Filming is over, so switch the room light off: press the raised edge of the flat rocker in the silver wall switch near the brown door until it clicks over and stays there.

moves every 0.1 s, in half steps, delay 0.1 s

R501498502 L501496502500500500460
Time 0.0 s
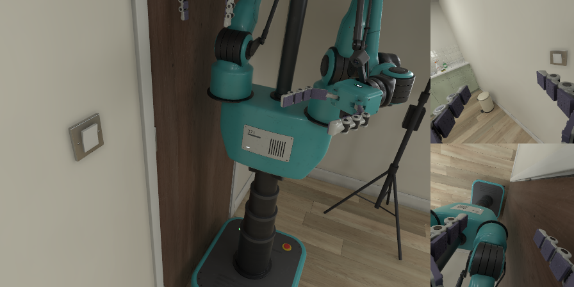C532 R495547477500600500410500543116e545503569 L544565382413507452452503588116e600486472

L488502503501504497460
L468508508505508496460
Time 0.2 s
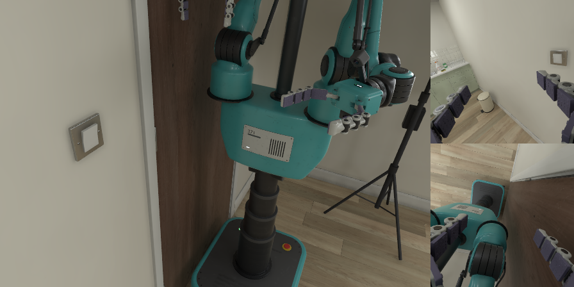C532 R495547477500600500410500543116e545503569 L544565382413507452452503588113e600486472

L439518510507516490460
L409526513511524486460
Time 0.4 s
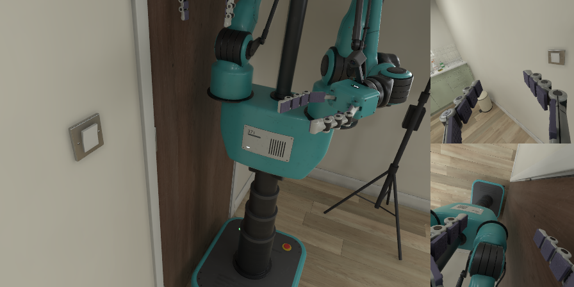C532 R495547477500600500410500543116e545503569 L541566383412509454454503589076e599486471

L390534515513530481460
L380538517514530478460
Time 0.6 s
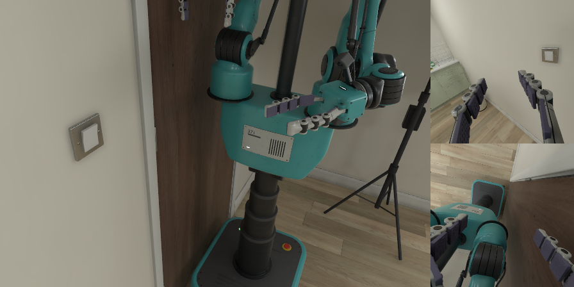C532 R495547477500600500410500543116e545503569 L533569383409514461461502592051e598486470

L379538518512530477461
L378538521512528477500
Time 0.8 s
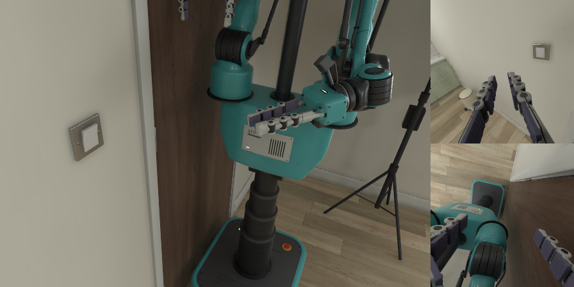C532 R495547477500600500410500543116e545503569 L523573384407522470469500595019e597487467

L379536520509526476500
L379536520509526476500
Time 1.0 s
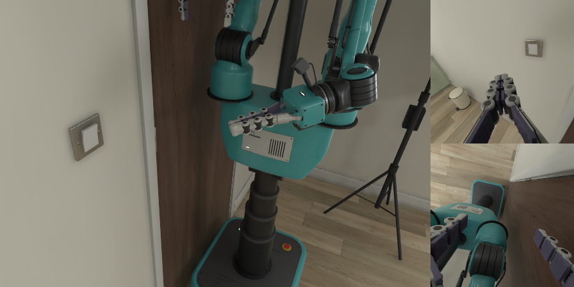C532 R495547477500600500410500543116e545503569 L512576386407529479477499597000e594487464

L379534518506524475500
L379534518504522476500
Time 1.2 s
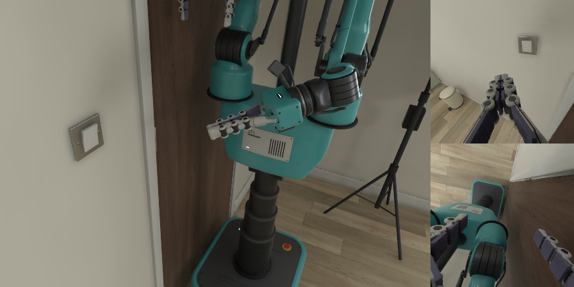C532 R495547477500600500410500543116e545504569 L502579387408536486484498599000e591488462

L377534519503520477500
L379534520503520477500
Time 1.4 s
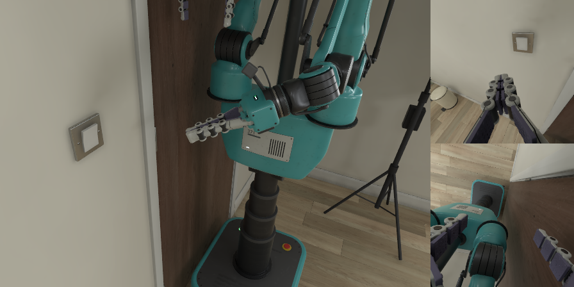C532 R495547477500600500410500543116e545504569 L491583389410542493491497600000e587490459

L378532521501518478500
L378530523500516476500
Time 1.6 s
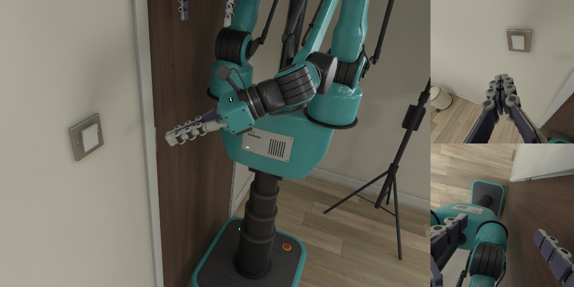C532 R495547477500600500410500543116e545504569 L478586390413550499498497600000e579492455

L378526523498514477500
L377524525496514478500
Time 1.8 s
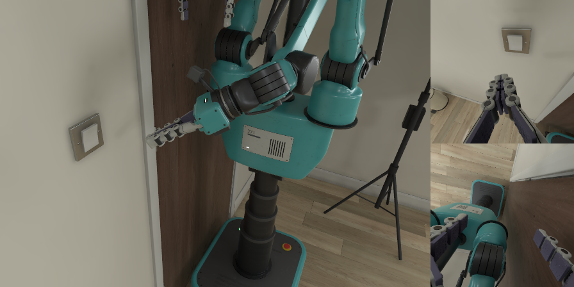C532 R495547477500600500410500543116e545504569 L470589392416554502501497600000e577493454

L384518525495512480500
L394514524494510483500
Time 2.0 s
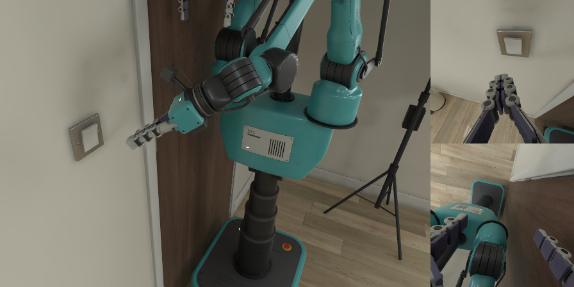C532 R495547477500600500410500543116e545504569 L459591394420560505505498600000e571496452

L417506520494506487500
L442502518496504491500
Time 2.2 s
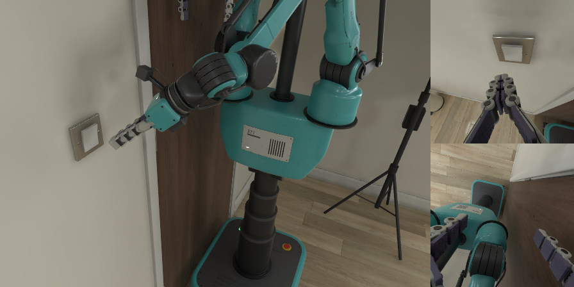C532 R495547477500600500410500543116e545504569 L449593396424565507508499600000e564499451

L467498511
hold
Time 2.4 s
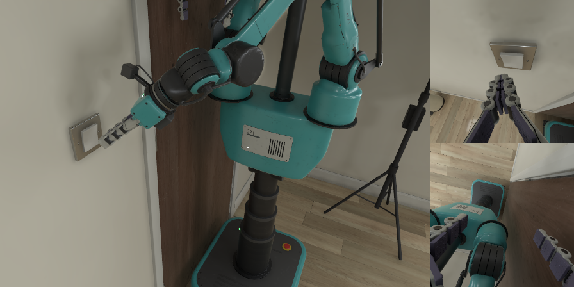C532 R495547478500600500410500543116e545504569 L445593397425566507509500600000e562500451

hold
hold
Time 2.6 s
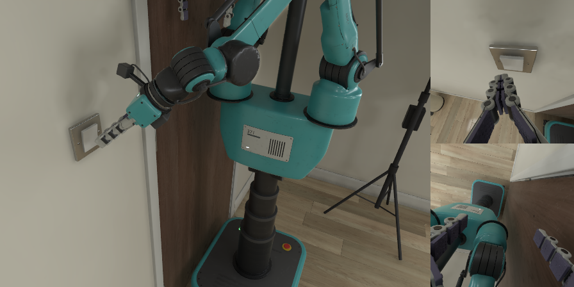C532 R495547478500600500410500543116e545504569 L444593397426567507509500600000e561501451

hold
hold
hold
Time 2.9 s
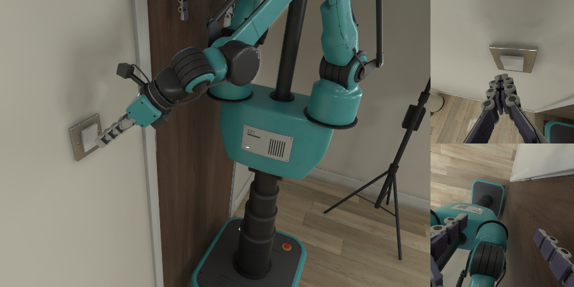C532 R495547478500600500410500543116e545504569 L444593397426567507509500600000e561501451

L503496503
L505494502
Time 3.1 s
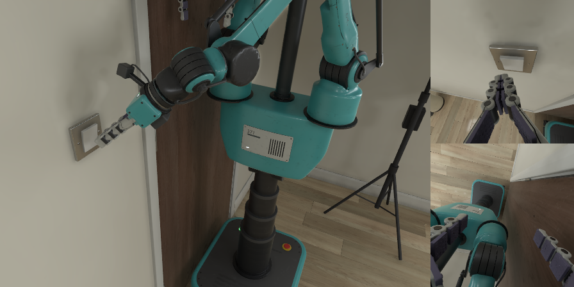C532 R495547478500600500410500543116e545504569 L444593397426566507509500600000e561501451

hold
L505494502
hold
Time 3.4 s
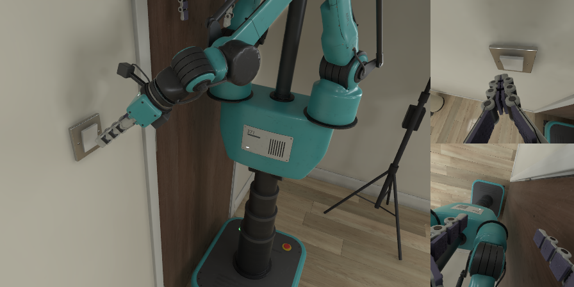C532 R495547478500600500410500543116e545504569 L444593397426566507509500600000e561500451

hold
L493494508
L483494512
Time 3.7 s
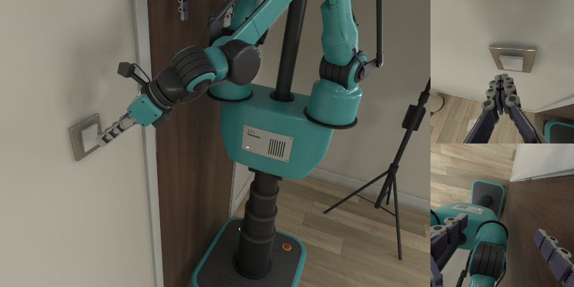C532 R495547478500600500410500543116e545504569 L445592397426566507509500600000e562500451

L475492518
L473494519
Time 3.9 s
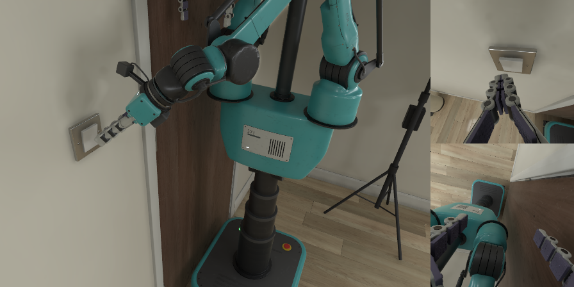C532 R495547477500600500410500543116e545504569 L443592398426566507509500600000e561501452

L476494515
L477496513
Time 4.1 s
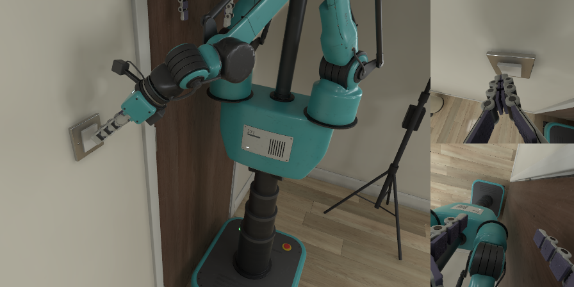C532 R495547478500600500410500543116e545504569 L441592400426567507509500600000e560501452

L479496512
L479496512
